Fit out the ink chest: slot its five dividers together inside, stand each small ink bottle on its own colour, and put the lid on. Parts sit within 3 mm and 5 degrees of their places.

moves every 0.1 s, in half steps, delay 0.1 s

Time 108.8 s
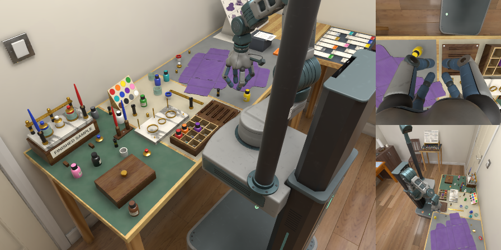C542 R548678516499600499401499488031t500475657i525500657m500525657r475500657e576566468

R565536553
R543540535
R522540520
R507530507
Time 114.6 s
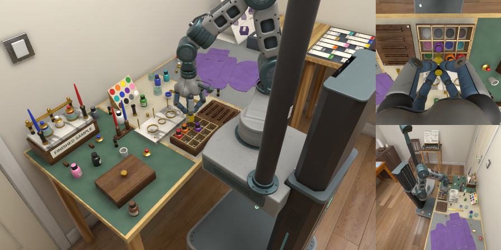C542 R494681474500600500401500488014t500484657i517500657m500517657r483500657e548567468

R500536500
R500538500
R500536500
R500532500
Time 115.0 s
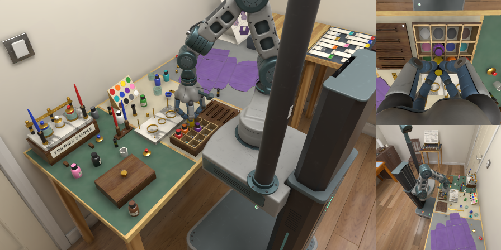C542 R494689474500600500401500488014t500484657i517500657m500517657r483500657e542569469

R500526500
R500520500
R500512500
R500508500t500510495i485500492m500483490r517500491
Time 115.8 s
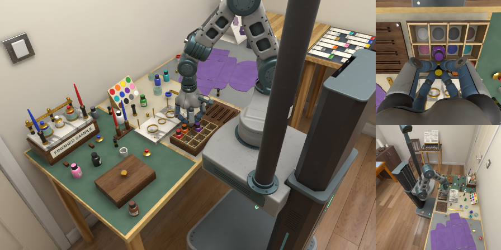C542 R494695474500600500401500488018t500482657i519500657m500519657r482500657e537572470

hold
Rt500497500
R500498500m500502500
R500484500t500498500i501500500r499500500
R500466502
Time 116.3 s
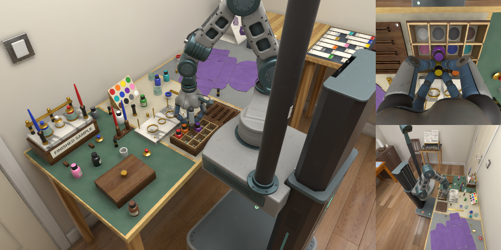C542 R494695474500600500401500488026t500478657i522500657m500523657r477500657e537572470

R495448506
R485436513
R461440530
R439454550t500498500i502500500m500502500r498500500
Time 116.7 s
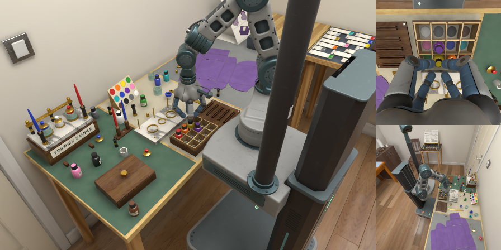C542 R493685475500600500401499488028t500477657i523500657m500523657r477500657e543568470

R423472567
R416484572m500501500e438526532
R414494574e430534535
R412498571e428534535
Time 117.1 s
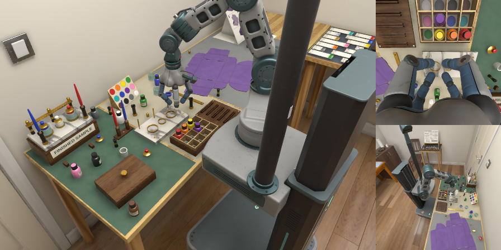C542 R478678488500600499401500488031t500475657i524500657m500525657r475500657e535571475

R414500572e426534537
R412502573e428538537
R414506574
R416512572
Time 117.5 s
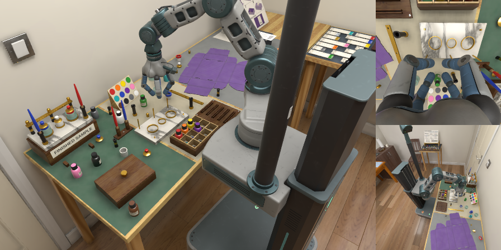C542 R459677504501600499401500488031t500475657i525500657m500525657r475500657e519579483

R421526564
R432536555
R454542538
R476540520
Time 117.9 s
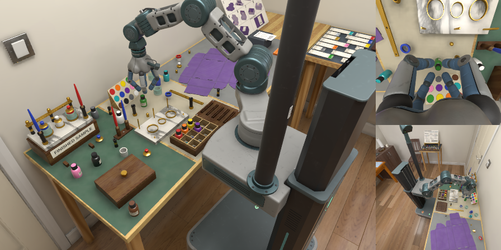C542 R443682518501600499401501488031t500475657i525500657m500525657r475500657e503589491

R491530507
R496520502
R498512500
R500506500
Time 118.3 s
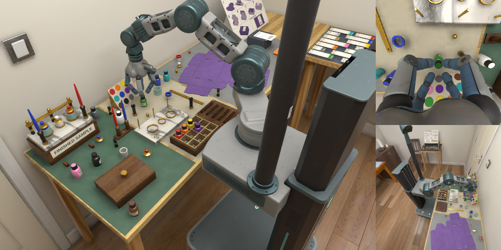C542 R439689521500600500401500488031t500475657i525500657m500525657r475500657e498594493

hold
hold
hold
R500508500
R502516498
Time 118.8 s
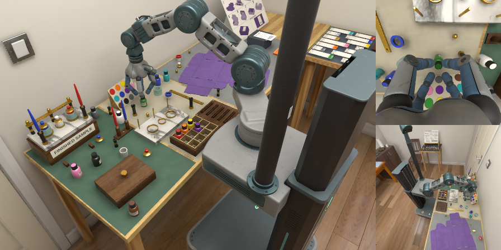C542 R439690521500600500401500488031t500475657i525500657m500525657r475500657e498594493

R502522498
R500524500500498500500t500504500i497500500m500495500r505500500
R500522500
R500518500t500504500i496500501m500495500r505500500
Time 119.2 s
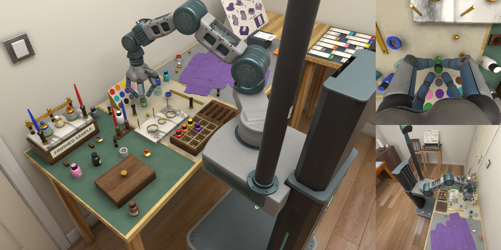C542 R439694521500600500401500488029t500476657i524500657m500524657r476500657e497596493

Rt500504500i496500501m500495500r505500500
Rt500504500i496500500m500495500r505500500
R500500500t500505500i495500500m500499500r502500500
Rt500499500i494500500m500501500r499500500
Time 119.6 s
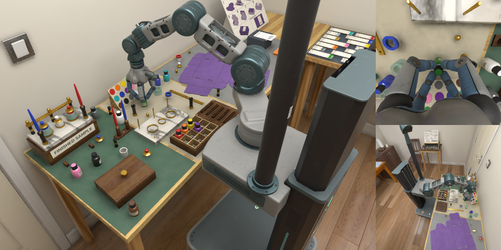C542 R439696521500600500401500487019t500481657i520500658m500519658r481500658e497597494

Rt500504497i492500496m500491495r509500495
Rt500509495i486500492m500483492r517500492
R500498500t500510495i486500491m500482491r518500491
R500484500m500484492
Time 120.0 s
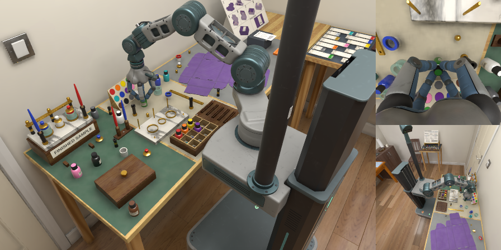C542 R439697521500600500401500487016t500482656i517500657m500517657r482500657e497597494

R500468500e510490497
R504446498i486500493e519480494
R511426495e525468490
R524414484i485500492m499483491r518500490
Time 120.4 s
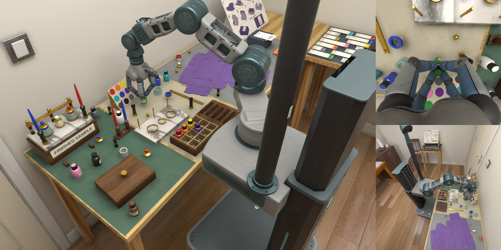C542 R440690521500600500401500487015t500483656i517500657m500517657r483500657e499594493

R541414472t500511495i483500491m499481490r520500489
R560426460t500512494i481500489m499479488r522500487
R575440453t500513494i480500489m499478488r523500487
R584458448m499478488
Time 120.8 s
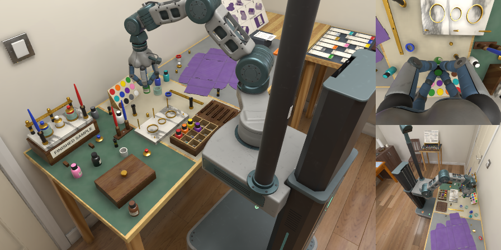C542 R448673515499600500401499487015t500483656i517500657m500517657r483500657e510583488

R588474445m499478488
R590486443
R592492441
R592498441
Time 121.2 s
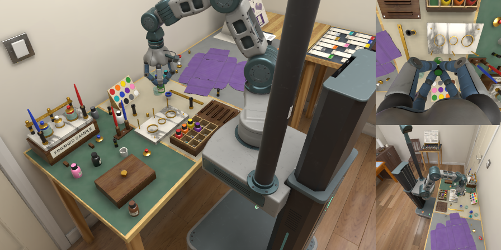C542 R466666504499600500401499487015t500483656i517500657m500517657r483500657e529573480

R590504441
R590512443m499478488
R588520445m499478488
R580530450m499478488
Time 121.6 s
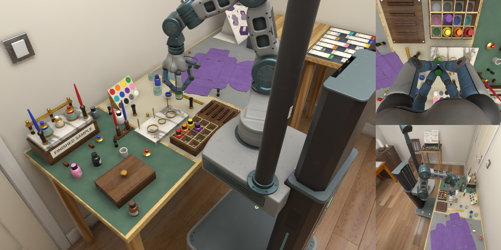C542 R486667491499600500401499487015t500483656i517500657m500517657r483500657e547567473

R565538458m499478488
R541540474m498478488
R522536486m498478488
R507526495m498478488e490508497
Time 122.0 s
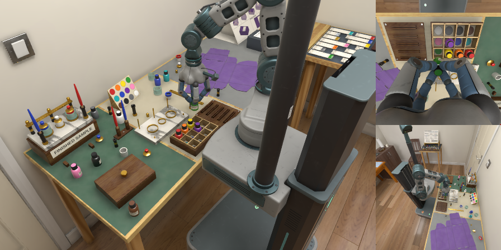C542 R500674482500600500401500487015t500483656i517500657m500517657r483500657e556565469

R502518498m498478488
R502510500m498478488
Rt500510495i483500491m498481490r520500489
R498502500t500508496i487500493m498484492r517500491
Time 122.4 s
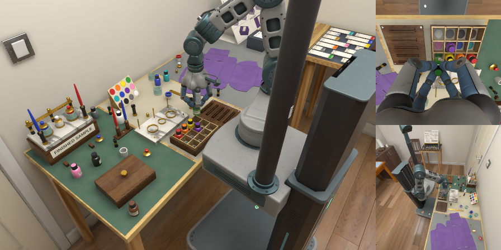C542 R501679482500600500401500487015t500483656i517500657m500517657r483500657e554567469

Rm498484492
R500500500m498484492
Rm498484492
Rm498484492
R500506500m498484492
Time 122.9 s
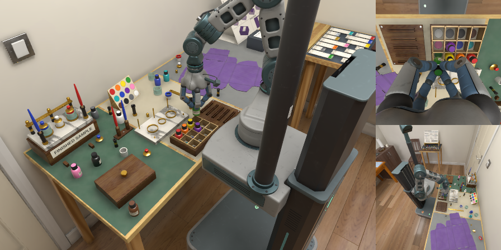C542 R501679482500600500401500487015t500483656i517500657m500517657r483500657e553567469

R498514500500502498500m498484492
R498524500m497484492
R498532500m497484492
R500536500m497484492
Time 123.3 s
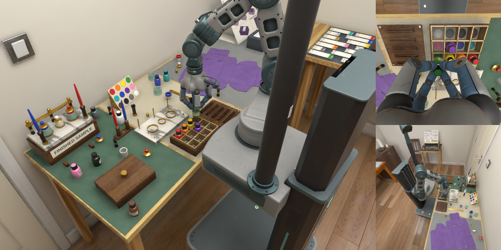C542 R500682482501600500401501488015t500483656i517500657m500517657r483500657e551567470

R500538500t499510495i484500491m497482490r519500489
R500536500t499511494i482500490m497480488r521500488
R500532500t499513493i480500488m497478487r523500486
R502526500i480500489m497478488
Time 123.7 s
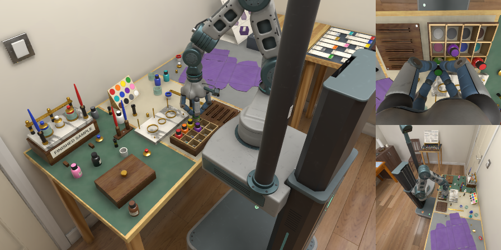C542 R500690482501600500401501488015t500483656i517500657m500517657r483500657e544570471

R502520500t499512494m497478488
R500512500t499510495i483500491m497481490r520500489
R500506498t500506497i490500495m498488494r513500493
R500504500t500502499i497500498m499496498r505500498
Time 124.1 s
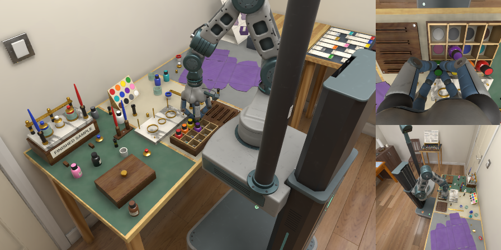C542 R500695482501600500401501488015t500483656i517500657m500517657r483500657e541571472

R500502500t500499500i501500500m500501500r499500500
Rt500497500i503500500m500503500r497500500
Rt500497500i503500500m500503500r497500500
hold
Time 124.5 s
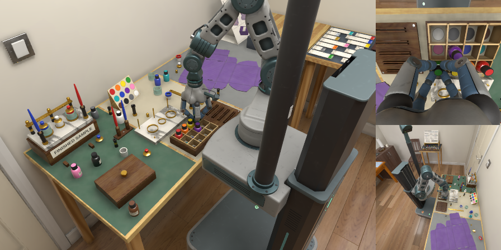C542 R500695482501600500401501488019t500481656i519500657m500519657r481500657e541571472

hold
R500486500i501500500m500502500r498500500
R500468500t500499500i502500500m500502500r498500500
R497450506t500498501m500502500
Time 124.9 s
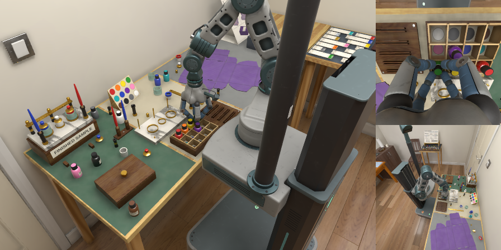C542 R500694482501600500401501488023t500479657i521500657m500521657r479500657e541571472

R494440516
R484442539m500501500r499500500
R474452562500500500500t500498500i502500500m500502500r498500500
R465468583m500502500
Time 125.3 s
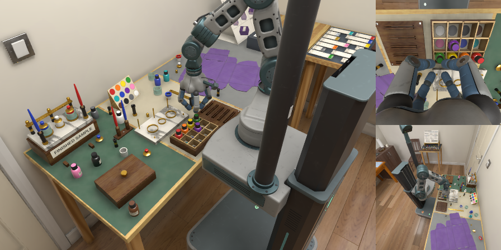C542 R499683486500600500401500488027t500477657i523500657m500523657r477500657e549568471

R462480595
R460490598
R460498598
R458500598e457532548
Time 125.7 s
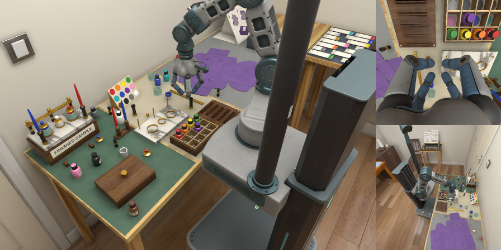C542 R491677505501600499401501488030t500475657i525500657m500525657r475500657e543570479

R460500598
R462500599
R458500598
R458502598
